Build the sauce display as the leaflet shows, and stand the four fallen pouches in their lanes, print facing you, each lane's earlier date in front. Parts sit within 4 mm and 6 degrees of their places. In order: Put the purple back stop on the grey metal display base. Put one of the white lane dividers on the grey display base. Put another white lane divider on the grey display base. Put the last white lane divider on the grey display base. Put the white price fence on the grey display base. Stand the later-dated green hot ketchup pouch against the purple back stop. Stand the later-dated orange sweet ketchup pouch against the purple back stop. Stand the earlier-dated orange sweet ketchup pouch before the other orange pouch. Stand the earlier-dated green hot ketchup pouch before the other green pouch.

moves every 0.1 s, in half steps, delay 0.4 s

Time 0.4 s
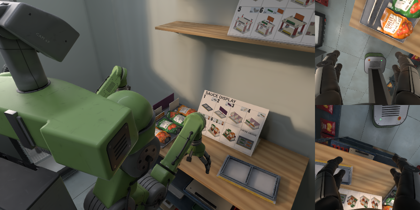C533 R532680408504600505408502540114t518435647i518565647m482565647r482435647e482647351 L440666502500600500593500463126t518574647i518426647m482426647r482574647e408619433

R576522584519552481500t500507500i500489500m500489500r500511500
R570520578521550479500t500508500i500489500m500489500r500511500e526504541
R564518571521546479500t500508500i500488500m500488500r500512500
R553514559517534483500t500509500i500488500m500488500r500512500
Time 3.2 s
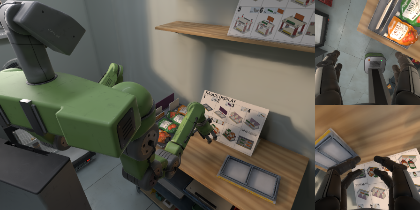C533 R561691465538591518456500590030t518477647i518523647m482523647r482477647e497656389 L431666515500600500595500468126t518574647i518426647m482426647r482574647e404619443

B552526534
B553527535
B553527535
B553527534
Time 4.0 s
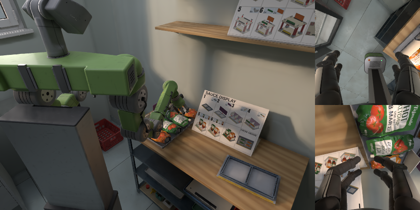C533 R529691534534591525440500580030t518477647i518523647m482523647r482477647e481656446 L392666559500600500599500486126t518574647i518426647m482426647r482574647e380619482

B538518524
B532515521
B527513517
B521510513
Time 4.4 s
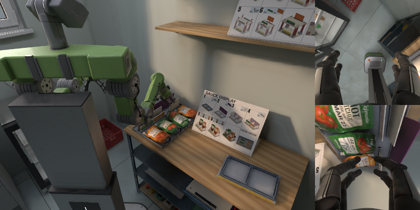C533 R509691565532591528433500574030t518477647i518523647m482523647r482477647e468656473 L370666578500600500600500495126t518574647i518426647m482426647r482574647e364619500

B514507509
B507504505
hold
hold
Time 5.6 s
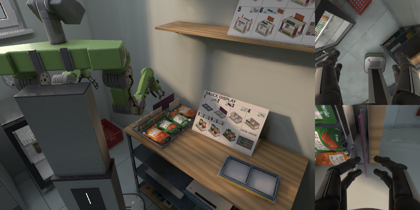C533 R491691588529591530428500569030t518477647i518523647m482523647r482477647e456656496 L352666591500600500600500502126t518574647i518426647m482426647r482574647e350619515

R510510497
R520526497
R520542497
R512550497502498500500
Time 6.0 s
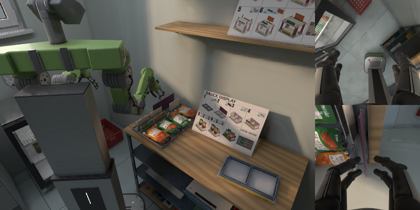C533 R491690587529591530428500569030t518477647i518523647m482523647r482477647e456656496 L352666590500600500600500502126t518574647i518426647m482426647r482574647e350619514

R504534496
hold
hold
hold
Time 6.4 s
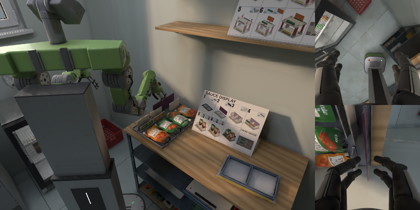C533 R495697587529591530428500569030t518477647i518523647m482523647r482477647e457657496 L352666591500600500600500502126t518574647i518426647m482426647r482574647e350619515

R498514500t500503500i500497500m500497500r500503500
R500530500498502500500t500505500i500495500m500495500r500505500
R500532500i500495500m500495500r500505500
R498526498t500505500i500495500m500495500r500505500
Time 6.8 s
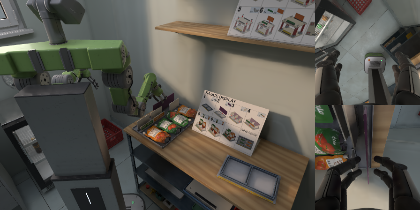C533 R495700587529591531427500569030t518477647i518523647m482523647r482477647e457658494 L352666590500600500600500502126t518574647i518426647m482426647r482574647e350619514

R498516496t500505500i500495500m500495500r500505500
Rt500505500i500495500m500495500r500505500
Rt500505500i500495500m500495500r500505500
Rt500505500i500495500m500495500r500505500
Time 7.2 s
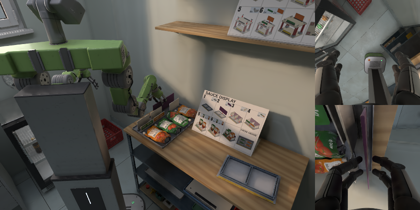C533 R495706587529591530428500569021t518482646i518519647m482519647r482481647e457659495 L352666591500600500600500502126t518574647i518426647m482426647r482574647e350619514

Rt500505500i500495500m500495500r500505500
Rt500505500i500495500m500495500r500505500
Rt500505500i500495500m500495500r500505500
Rt500499500i500494500m500499500r500505500
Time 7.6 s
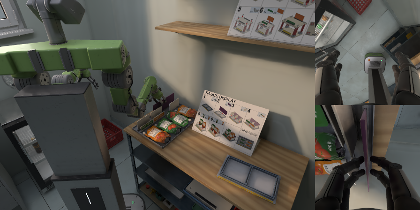C533 R495707587529591530428500569009t518488647i518513647m482513647r482487647e457659494 L352666590500600500600500502126t518574647i518426647m482426647r482574647e350619514

Rt500509495i500487493m500486493r500513493
Rt500519489i500474484m500473484r500525484
Rt500526484i500466476m500465476r500534476
Rt500525485m500466477
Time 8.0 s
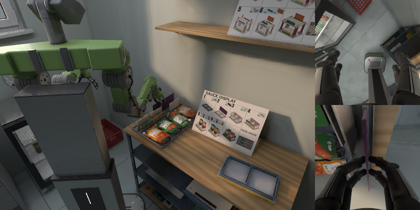C533 R495707587529591530428500569001t518492647i518509647m482509648r482492647e457659494 L352666591500600500600500502126t518574647i518426647m482426647r482574647e350619514

Rt500524486m500467478r500532478
R498496498
hold
R498494498
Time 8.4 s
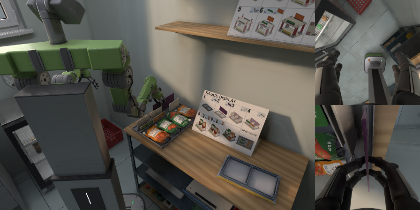C533 R495707587529591530428500569000t518493646i518507646m482507646r482494646e457659494 L352666591500600500600500502126t518574647i518426647m482426647r482574647e350619514

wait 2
R498498498
hold
R498484498
R498458498
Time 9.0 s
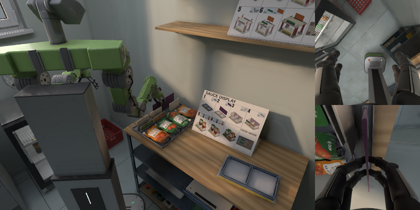C533 R495707587529591530428500569000t518493646i518507646m482507646r482494646e457659494 L352666591500600500600500502126t518574647i518426647m482426647r482574647e350619514

R498428498
R498400498
R500378498502504498500
R500366498504508494500
R503364490506514492500
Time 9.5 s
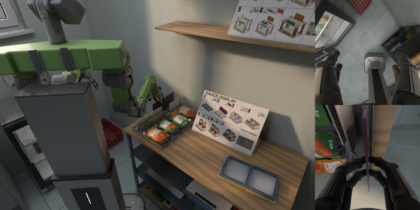C533 R495703587529591530428500569000t518493646i518507646m482507646r482494646e457659494 L352666591500600500600500502126t518574647i518426647m482426647r482574647e350619514

R507368476507520488500
R521384451509524486500
R536408422511526487500
R549444396511528487500
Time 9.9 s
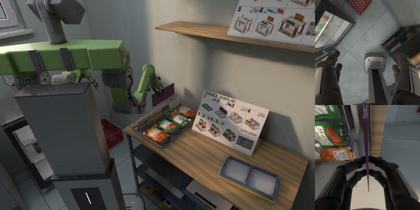C533 R495680587532590531430500571000t518494646i518507646m482507646r482494646e457653498 L352666591500600500600500502126t518574647i518426647m482426647r482574647e350619514

R558478385511528485500
R560502381509528486500
R562514379508530492500
R560518379506532498500
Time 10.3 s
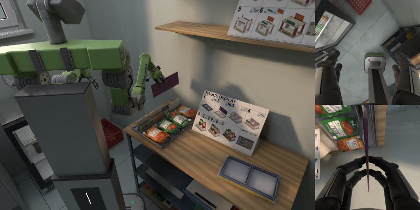C533 R500657578544584531441500581000t518494646i518507646m482507646r482494646e457649497 L352666591500600500600500502126t518574647i518426647m482426647r482574647e350619514

R560520381506532500500
R562518381506534502500
R562518379506534502500e489510451
R564518379506534502500e488508457
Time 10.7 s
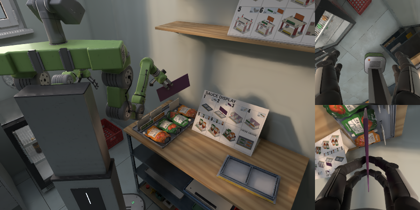C533 R512655554556578528458497591000t518494646i518507646m482507646r482494646e456655481 L352666590500600500600500502126t518574647i518426647m482426647r482574647e350619515

R568520383506532502500
R576520386504532502500
R582520390504532502500
R585518396506534502500
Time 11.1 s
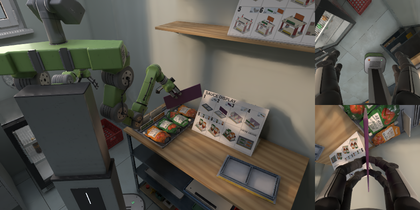C533 R526659529560578519480492598000t518494646i518507646m482507646r482494646e454659469 L352666591500600500600500502126t518574647i518426647m482426647r482574647e350619515

R591518403506534502500
R597518405504532504500
R601518409502530508500
R605516411499530512500
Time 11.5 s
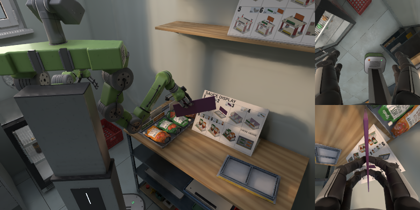C533 R541663506561579509502487599000t518494646i518507646m482507646r482494646e454661464 L352666590500600500600500502126t518574647i518426647m482426647r482574647e350619515

R607514415495528514500
R606516417493528516500
R607516415493528516500
R605514415493526514500
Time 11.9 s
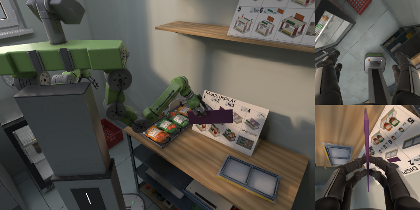C533 R561668487558582498525484596000t518494646i518507646m482507646r482494646e466660466 L352666591500600500600500502126t518574647i518426647m482426647r482574647e350619515

R603512415495522512500
R600512417495518510500
R592512423498512506500
R576510434498508502500t500523486i500466476r500532479
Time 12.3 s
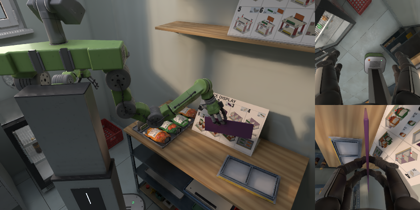C533 R584672470545588485545492589000t518494646i518507646m482507646r482494646e488653467 L352666591500600500600500502126t518574647i518426647m482426647r482574647e350619515

R557506449
R534502468
R513498485500500498500
hold
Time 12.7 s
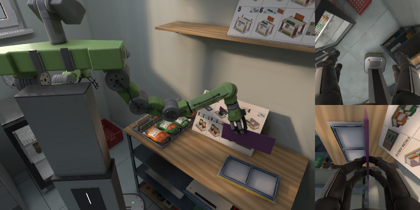C533 R605676453535591477557499582000t518494646i518507646m482507646r482494646e509640463 L352666590500600500600500502126t518574647i518426647m482426647r482574647e350619515

hold
hold
hold
hold
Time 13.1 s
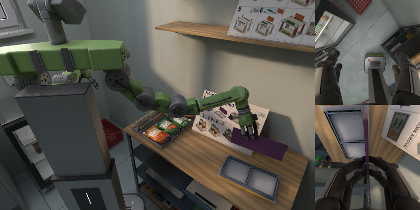C533 R614678446534591475559500581000t518494646i518507646m482507646r482494646e516633460 L352666590500600500600500502126t518574647i518426647m482426647r482574647e350619515

R498500498
R498500498
R498498498
hold
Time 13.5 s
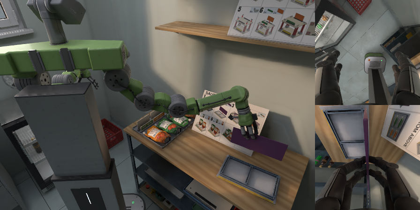C533 R614677446534591475558500581000t518494646i518507646m482507646r482494646e516633460 L352666590500600500600500502126t518574647i518426647m482426647r482574647e350619515

hold
R498498498
R498506498e500506500 L498508498e502510502
R498522498e500522500 L498524498e502526502
R496540498e500538500 L498542498e502540500
R496550498e500544500 L498552498e500546500
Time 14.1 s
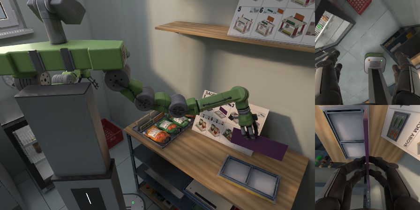C533 R614678446534591475558500581000t518494646i518507646m482507646r482494646e516633460 L352666591500600500600500502126t518574647i518426647m482426647r482574647e350619515

R498546498e500542500 L498548498e500544500
R498540498e500540500 L498542498e500542500
R498536498e500540500 L496538498e500540502
R496530498e502538500 L496532498e500536502
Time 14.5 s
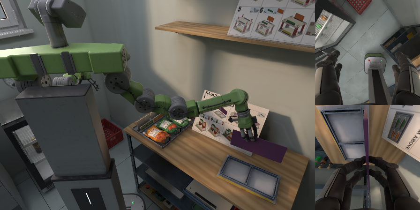C533 R614683446534591475558500581000t518494646i518507646m482507646r482494646e516637460 L352671590500600500600500502126t518574647i518426647m482426647r482574647e350624515

R496518498e502530500 L498518498e502526502
L498504498
hold
hold
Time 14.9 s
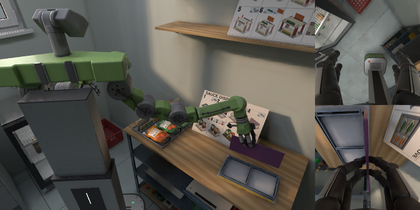C533 R614693446534591475558500581000t518494646i518507646m482507646r482494646e516646460 L352681591500600500600500502126t518574647i518426647m482426647r482574647e350633515

hold
hold
R496502496504500494500
R494506494507500490500
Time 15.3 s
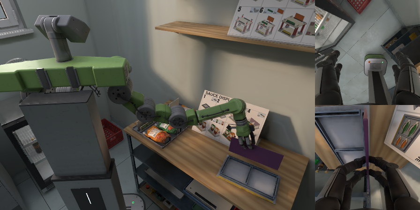C533 R614695446534591475558500581000t518494646i518507646m482507646r482494646e516650460 L352683591500600500600500502126t518574647i518426647m482426647r482574647e350636515

R490508491507500490500
R492504492507500488500
R492504492507500488500
R492506494507500488500
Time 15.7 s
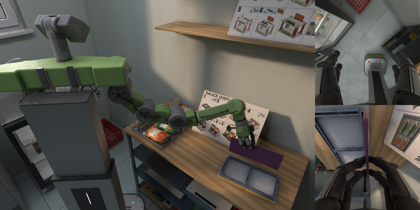C533 R614696446536590477558497581000t518494646i518507646m482507646r482494646e515651460 L352684591500600500600500502126t518574647i518426647m482426647r482574647e350636515

R490510491504500492500
R489516487502500496500
R493514490502500498500
R496514494
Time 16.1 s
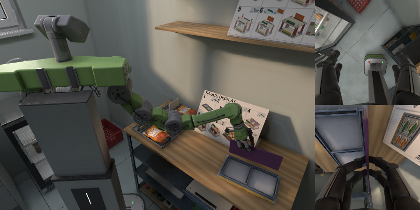C533 R613697445543588481558489581000t518494646i518507646m482507646r482494646e511657458 L352684590500600500600500502126t518574647i518426647m482426647r482574647e350636515

R498510498
R498510498
R496506496498500500500
R492502494
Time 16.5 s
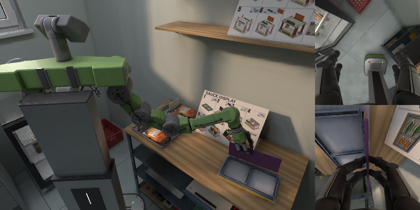C533 R611701443545587483558486580000t518494646i518507646m482507646r482494646e507660457 L352684591500600500600500502126t518574647i518426647m482426647r482574647e350636515

R490502491498500502500
R492502492
R494502502494500504500
R495502514490500505500
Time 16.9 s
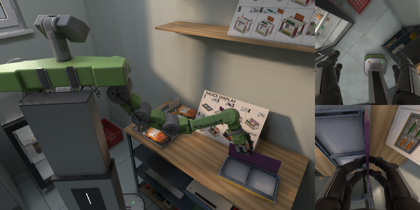C533 R611702443545587483558486580000t518494645i518507646m482507646r482494646e507661457 L352684590500600500600500502126t518574647i518426647m482426647r482574647e350636515

R497504522490500505500
R497506522490500505500
R499508514494500508500
R504510504498500508500
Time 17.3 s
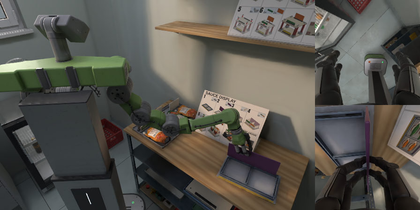C533 R610703442543588480558490581000t518494645i518507646m482507646r482494646e507661457 L352684590500600500600500502126t518574647i518426647m482426647r482574647e350636515

R506512500500500508500
R506512500502500508500
R504512498500500504500
R502512496
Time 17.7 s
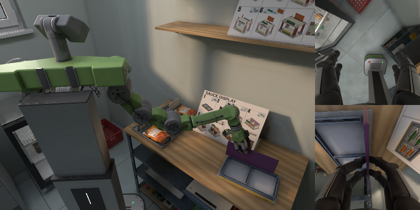C533 R610703446538589476558497581000t518494645i518507645m482507646r482494646e510658460 L352684591500600500600500502126t518574647i518426647m482426647r482574647e350636515

R502512494
R504514494
hold
R502514494
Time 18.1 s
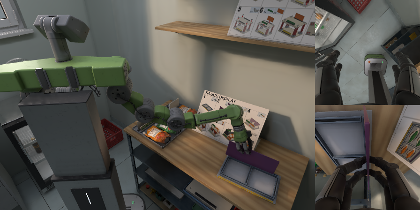C533 R612704446534591476558500581000t518494645i518507645m482507646r482494646e514654460 L352684590500600500600500502126t518574647i518426647m482426647r482574647e350636515

hold
hold
R498500496498502496500
R498486496
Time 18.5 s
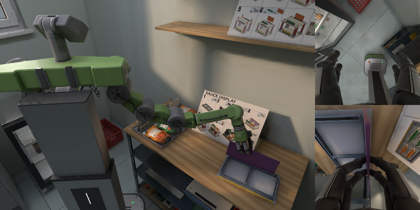C533 R612704446534591476558500582000t518493645i518506645m482507646r482494646e515653460 L352684591500600500600500502126t518574647i518426647m482426647r482574647e350636515

R500474496
R502464496
R498462498
R496468496
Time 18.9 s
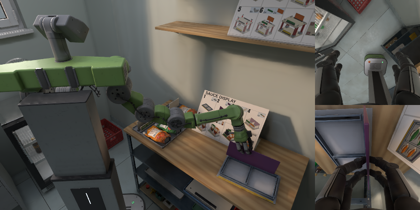C533 R612704446534591476558500581000t518493645i518507645m482507646r482494646e514653460 L352684590500600500600500502126t518574647i518426647m482426647r482574647e350636515

R496480496
hold
hold
hold
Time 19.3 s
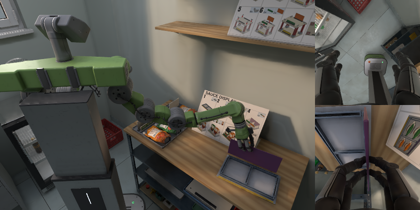C533 R613698445535590475559500581000t518493645i518507645m482507646r482494646e514653460 L352684591500600500600500502126t518574647i518426647m482426647r482574647e350636515

R496500496502500494500
R494504492507500488500
R493506490511500487500t500522488
R495504490511500487500
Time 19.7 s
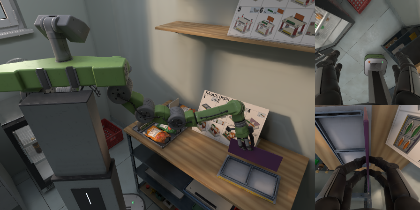C533 R613697445535590475559500581000t518493645i518507645m482507646r482494646e514652460 L352684590500600500600500502126t518574647i518426647m482426647r482574647e350636515

R493506488507500488500
R493510486504500492500
R495512490
R496514496
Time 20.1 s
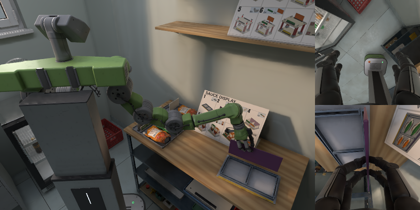C533 R612698444541589480558491581000t518493645i518507645m482507646r482494646e511656458 L352684591500600500600500502126t518574647i518426647m482426647r482574647e350636515

R498512498
R498510498
R494504496
R492502492
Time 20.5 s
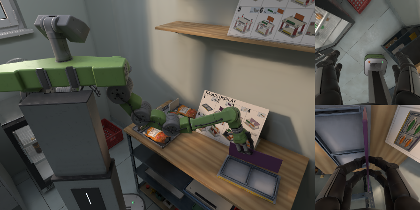C533 R612700442545587482558486580000t518493646i518506645m482507646r482494646e508660457 L352684590500600500600500502126t518574647i518426647m482426647r482574647e350636515

R493502490498500500500
R492502492496500502500
R494502504494498504500
R495502516492498506500
